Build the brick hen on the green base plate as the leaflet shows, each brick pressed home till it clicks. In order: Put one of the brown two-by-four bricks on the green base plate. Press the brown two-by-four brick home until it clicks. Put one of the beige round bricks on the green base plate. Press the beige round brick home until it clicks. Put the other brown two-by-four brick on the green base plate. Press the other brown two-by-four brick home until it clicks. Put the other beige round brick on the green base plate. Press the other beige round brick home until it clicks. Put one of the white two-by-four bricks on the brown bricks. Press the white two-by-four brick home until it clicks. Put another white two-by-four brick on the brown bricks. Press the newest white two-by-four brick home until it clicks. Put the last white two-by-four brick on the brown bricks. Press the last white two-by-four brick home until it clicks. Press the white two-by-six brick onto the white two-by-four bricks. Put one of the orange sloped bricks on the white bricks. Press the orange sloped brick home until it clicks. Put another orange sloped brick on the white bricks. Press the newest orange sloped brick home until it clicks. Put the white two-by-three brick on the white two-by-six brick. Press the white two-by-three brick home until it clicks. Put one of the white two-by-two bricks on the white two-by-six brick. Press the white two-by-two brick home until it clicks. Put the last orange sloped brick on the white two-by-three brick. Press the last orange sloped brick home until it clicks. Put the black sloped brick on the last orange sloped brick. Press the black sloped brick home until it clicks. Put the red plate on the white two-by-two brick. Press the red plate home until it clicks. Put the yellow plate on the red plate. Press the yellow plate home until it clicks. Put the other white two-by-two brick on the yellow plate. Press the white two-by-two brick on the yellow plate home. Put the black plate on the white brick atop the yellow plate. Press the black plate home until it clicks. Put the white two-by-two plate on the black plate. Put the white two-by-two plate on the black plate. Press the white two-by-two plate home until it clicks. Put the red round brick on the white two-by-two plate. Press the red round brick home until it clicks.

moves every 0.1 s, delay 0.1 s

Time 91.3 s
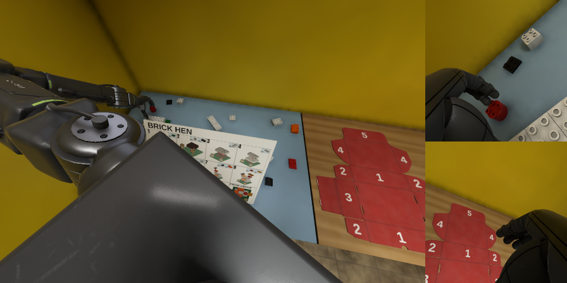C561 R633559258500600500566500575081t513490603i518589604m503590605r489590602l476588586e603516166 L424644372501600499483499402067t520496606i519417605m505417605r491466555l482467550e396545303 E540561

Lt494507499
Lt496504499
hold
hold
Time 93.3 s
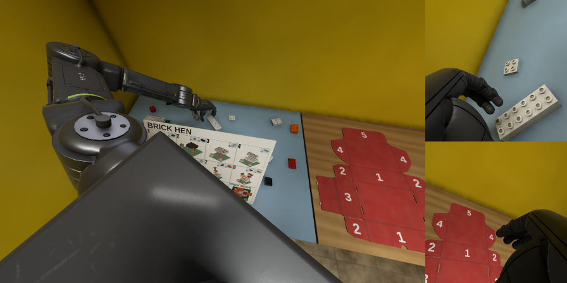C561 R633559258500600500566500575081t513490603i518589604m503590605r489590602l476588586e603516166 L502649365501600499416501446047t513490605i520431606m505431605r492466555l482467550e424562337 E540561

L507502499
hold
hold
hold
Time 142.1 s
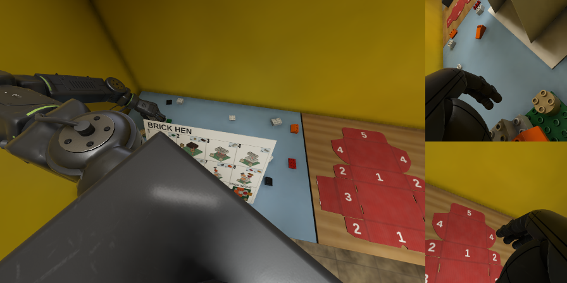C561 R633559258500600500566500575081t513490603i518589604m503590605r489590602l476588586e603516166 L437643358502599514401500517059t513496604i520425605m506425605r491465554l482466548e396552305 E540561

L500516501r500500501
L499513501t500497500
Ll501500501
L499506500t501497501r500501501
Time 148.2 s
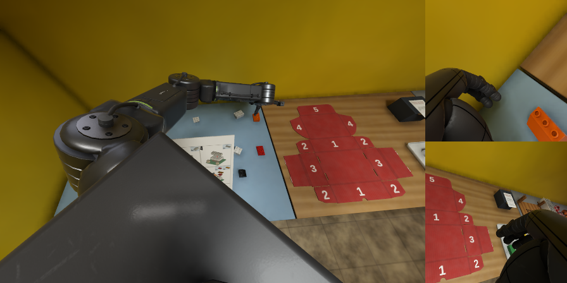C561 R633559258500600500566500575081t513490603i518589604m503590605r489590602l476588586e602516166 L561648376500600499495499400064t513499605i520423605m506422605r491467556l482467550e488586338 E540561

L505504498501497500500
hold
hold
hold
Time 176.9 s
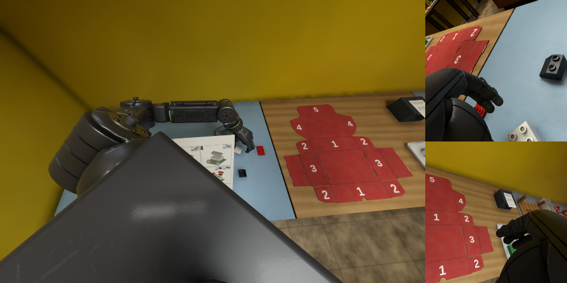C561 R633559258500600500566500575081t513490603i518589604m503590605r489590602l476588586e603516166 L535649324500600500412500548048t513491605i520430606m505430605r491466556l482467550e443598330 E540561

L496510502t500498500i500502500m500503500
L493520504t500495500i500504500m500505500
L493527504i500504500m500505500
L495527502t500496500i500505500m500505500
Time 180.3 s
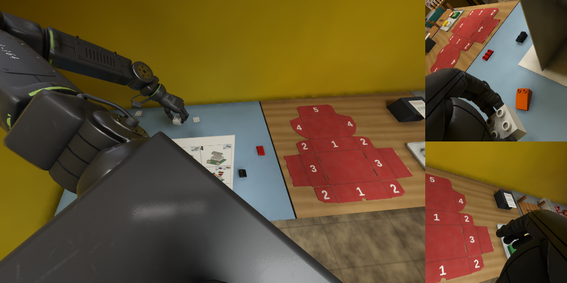C561 R633559258500600500566500575081t513490603i518589604m503590605r489590602l476588586e603516166 L463623346500600500402500520027t513482604i520442605m506442605r492466548l482466543e404528313 E540561

L420504494499490500500e472510450
L421511490499490500500e475517453
L422516487499490500500e478521455
L423518485499490500500e481524457
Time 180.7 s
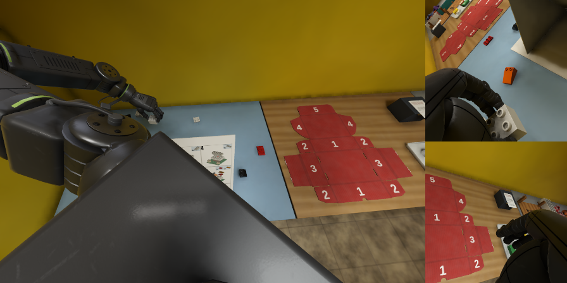C561 R633559258500600500566500575081t513490603i518589604m503590605r489590602l476588586e603516166 L438624344501600500400501509027t513482604i520442605m506442605r492466548l482466543e396532298 E540561

L423519485499490501500e484527459
L423520484499490501500e488527466
L424520485499490501500e490531470
L431518486499491501500e493529479
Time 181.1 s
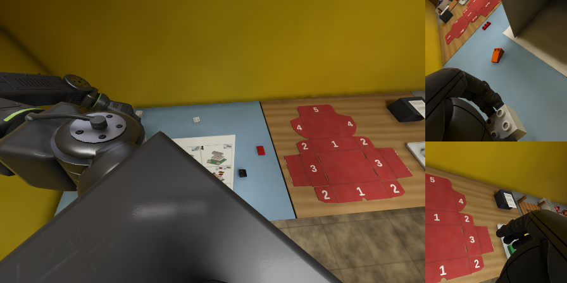C561 R633559258500600500566500575081t513490603i518589604m503590605r489590602l476588586e603516166 L417629341501600500400501499027t513482604i520442605m506442605r492466548l482466543e392538288 E540561

L441517488499493501500
L460521492e498525493
L478525495e498525498
L491525498500499501500e500523501
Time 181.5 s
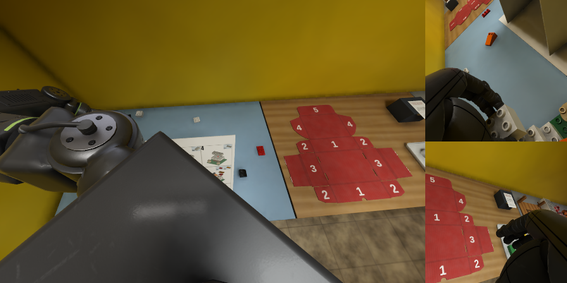C561 R633559258500600500566500575081t513490603i518589604m503590605r489590602l476588586e603516167 L399636338501600500400501491027t513482604i520442605m506442605r492466548l482466543e390549283 E540561

Re500502500 L497521499e500517503
L499514500
L500507500500500501500
hold
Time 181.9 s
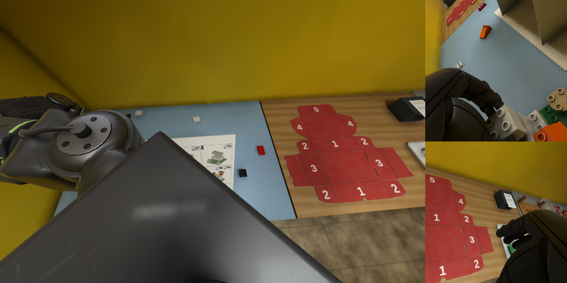C561 R633558258500600500566500575081t513490603i518589604m503590605r489590602l476588586e603516166 L398641338500600500400500490027t513482604i520442605m506442605r492466548l482466543e390553283 E540561

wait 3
L500499499
hold
L501499498
Lt500488497m499506498r500499499l500499499
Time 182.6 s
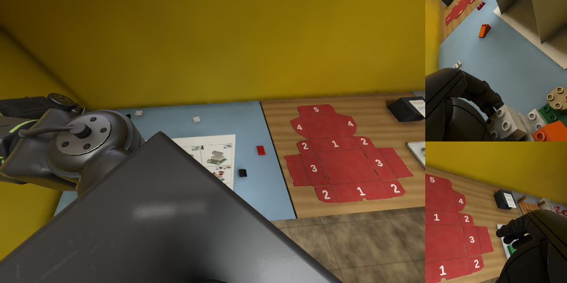C561 R633558258500600500566500575081t513490603i518589604m503590605r489590602l476588586e603516166 L398642338500600500400500491027t513482604i520442605m506442605r492466548l482466543e390553283 E540561

hold
hold
L500500500501501500500
L500500500502502500500
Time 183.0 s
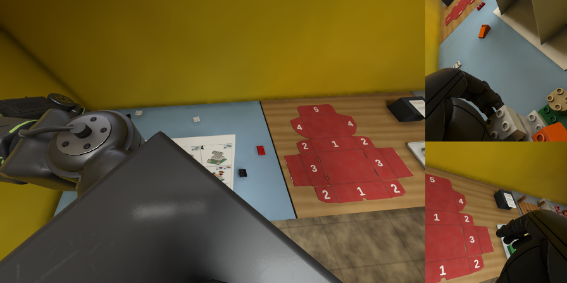C561 R633558258500600500566500575081t513490603i518589604m503590605r489590602l476588586e603516166 L399642338500600500400500491027t513482604i520443605m505442605r492465547l482465542e390553283 E540561

hold
L500500499
L500502499
L500505499
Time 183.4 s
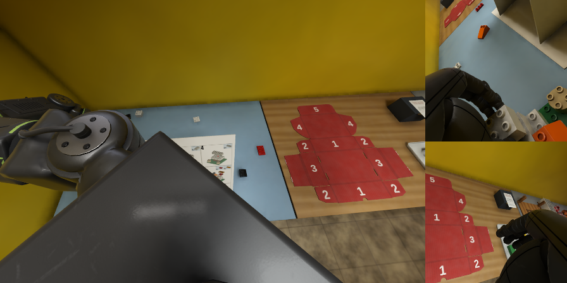C561 R633558258500600500566500575081t513490603i518589604m503590605r489590602l476588586e603516166 L399642338500600501400500492027t513482604i520443605m505442605r492465547l482465542e390553283 E540561

L500505499
hold
hold
hold
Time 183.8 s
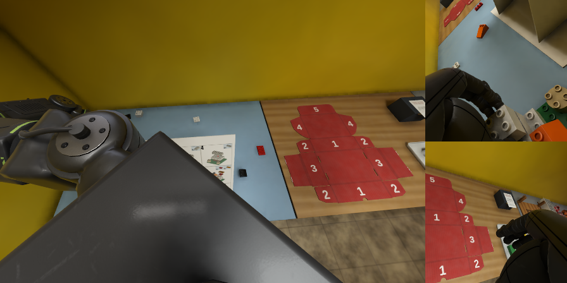C561 R633558258500600500566500575081t513490603i518589604m503590605r489590602l476588586e603516167 L399643338500600501400500492027t513482604i520443605m505443605r492465547l482465542e390554283 E540561

L500500500t501491498i500505499m500504499r500499500
L500499500t500497500i500502500m500501500
Lt500501500i500499500m500499500r500501500
L500496499t500501500i500499500m500499500r500501500
L500485499t500502500i500498500m500498500
L502474500t500502500i500498500m500497500
L512475500499500500500t500505500i500493500m500493500r500500501l500500501
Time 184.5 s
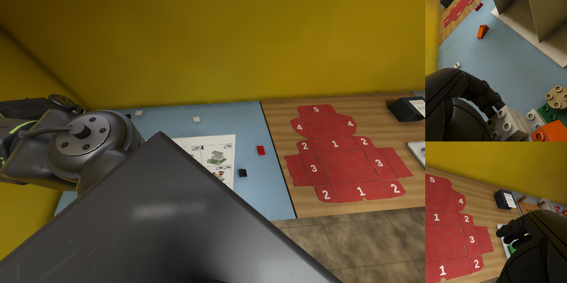C561 R633558258500600500566500575081t513490603i518589604m503590605r489590602l476588586e603516166 L399641338500600501400500492032t513485604i520441605m505440605r492465547l482465542e390552282 E540561

L523486501t500503500r500500503l500501503
L523499501r499499504l500502505
L515509501r500501505l500501503
L506515501r500501503
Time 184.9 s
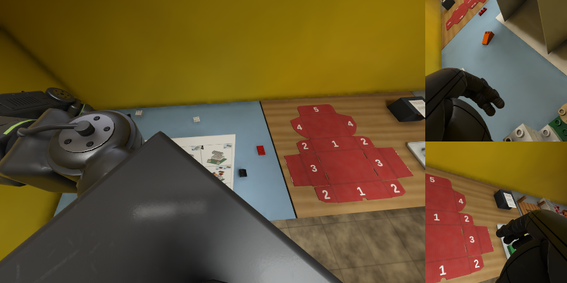C561 R633558258500600500566500575081t513490603i518589604m503590605r489590602l476588586e603516167 L404637338500600500400500492042t513488604i520434605m505434605r492465550l482467546e390549282 E540561

L501519500r500500502l501500501
L500516500r500500502
L500512499l500500501
L500511499r500500502l500500501
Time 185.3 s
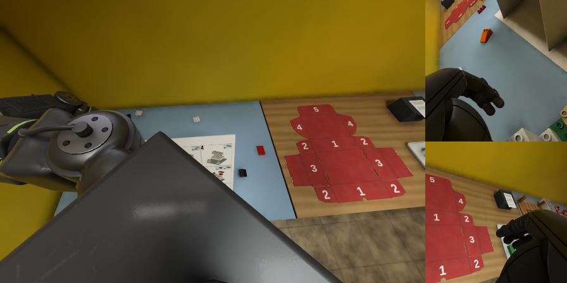C561 R633558258500600500566500575081t513490603i518589604m503590605r489590602l476588586e603516167 L405640339499600501400499492043t512489604i520434605m505434605r492466554l482467548e390551283 E540561

L499507500t501498501l500500501
L498489500r500500501l500500501
L496470500t502496501l500500501e499483491
L489466499l500500501
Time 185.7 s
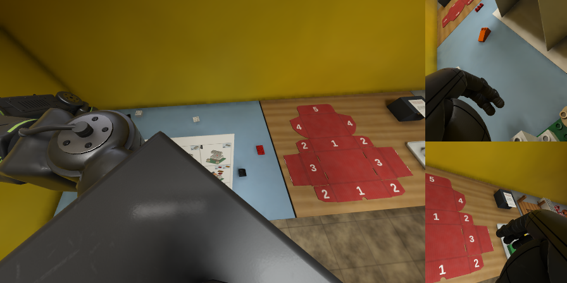C561 R633559258500600500566500575081t513490603i518589604m503590605r489590602l476588586e603516167 L405640339498600500400498492043t511489604i520434605m505434605r492466555l482467549e389551283 E540561

L483473497t501500500
L485487496t500501500
hold
hold
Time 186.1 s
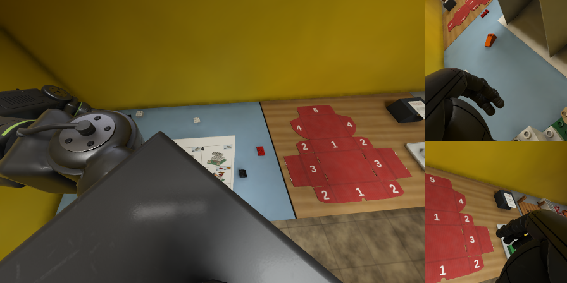C561 R633560258500600500566500575081t513490603i518589604m503590605r489590602l476588586e603517167 L401633338500600500400500492041t513488605i520434605m505434605r492466555l482467549e390548280 E540561

hold
hold
hold
L525493504499498500500t500503500i500497500m500497500
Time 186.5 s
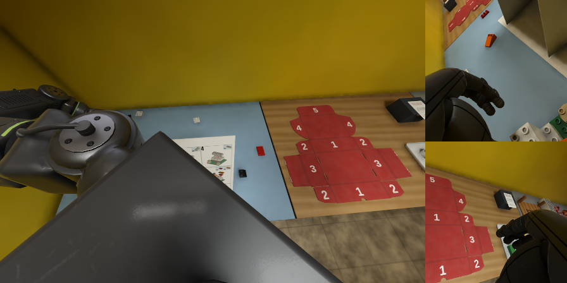C561 R633560258500600500566500575081t513490603i518589604m503590605r489590602l476588586e604517166 L400633338500600500400500492041t513488605i520434605m505434605r492466555l482467549e390548279 E540561

L550486508499496500500m500496500
L571481512498494500500i500497500
L580479512498493500500
L583479513499493499500
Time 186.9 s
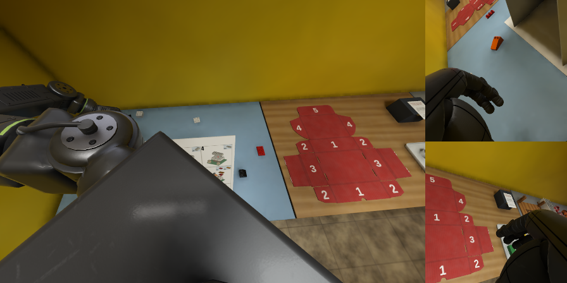C561 R633560258500600500566500575081t513490603i518589604m503590605r489590602l476588586e604517166 L415629340499600499401499488047t513490605i520431605m505430605r492466555l482467549e391543281 E540561

L583479513499493499500
L583479513499494499500
L583479512499494498500e511481539
L584479512499493498500e515482545
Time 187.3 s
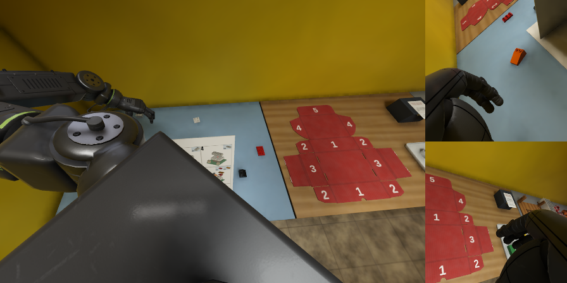C561 R633560258500600500566500575081t513490603i518589604m503590605r489590602l476588586e604517166 L440623344499600497402498481048t513490605i520431605m505430605r492466555l482467549e393537290 E540561

L584479512499493498500
L585479512498493498500
L585479511498493498500
L585480511499493498500
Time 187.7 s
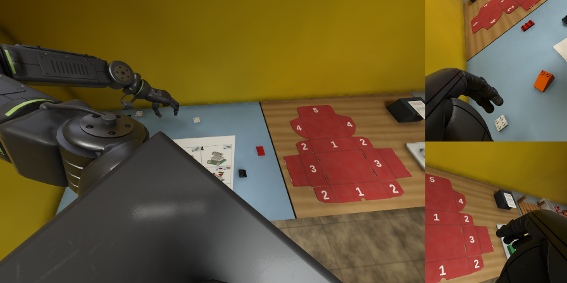C561 R633560258500600500566500575081t513490603i518589604m503590605r489590602l476588586e603517166 L466616348499600495403498474048t513490605i520431605m505430605r492466555l482467549e399532306 E540561

L584484509499493498500
L579500503499492498500
L569519495500490497500
L548542485500488497500
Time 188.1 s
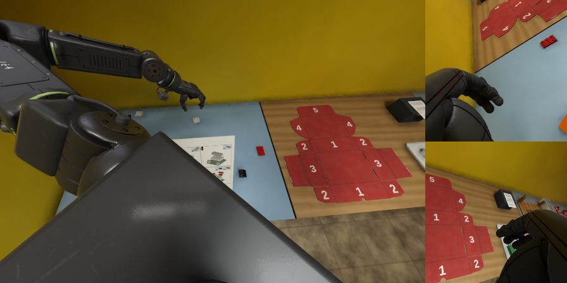C561 R633560258500600500566500575081t513490603i518589604m503590605r489590602l476588586e603517166 L491614350500600493405498467048t513490605i520431605m505430605r492466555l482467549e407541322 E540561

L527559476501488498500
L510571470501489498500
L501574467501491499500
L497568469500493499500
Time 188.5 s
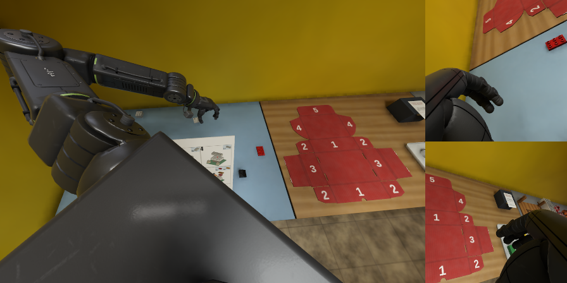C561 R633560258500600500566500575081t513490603i518589604m503590605r489590602l476588586e603517166 L500629345502600493410499457048t513490605i520431605m505430605r492466555l482467549e411552327 E540561

L497557473500494499500
L497537481
L498520489
L499507495501499500500
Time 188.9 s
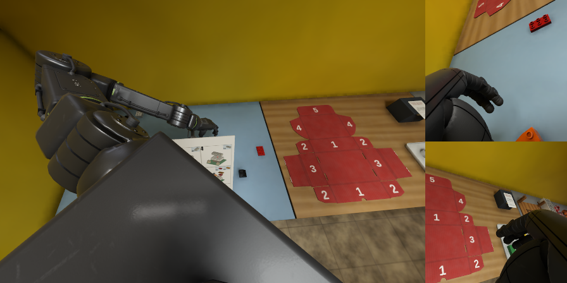C561 R633560258500600500566500575081t513490603i518589604m503590605r489590602l476588586e603517166 L499649336504600493413500450048t513490605i520431605m505430605r492466555l482467549e415564329 E540561

hold
hold
hold
L495510499t500497500i500503500m500503500
